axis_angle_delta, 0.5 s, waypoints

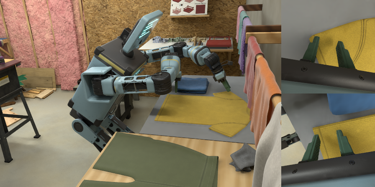R 400 70 878, 0 0 -100, 100 4 0, 37. L 732 156 880, 50 2 -86, 4 -100 0, 38. Base. Camera 757 -1479 1512, -32 87 -38, 95 32 -7

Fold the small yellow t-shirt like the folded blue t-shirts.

right position: 0.0 0.0 -2.2; rotation: -0.20 -0.93 -0.31 0.1
left position: 0.5 0.0 -2.1
base: 0.0 0.0 0.0
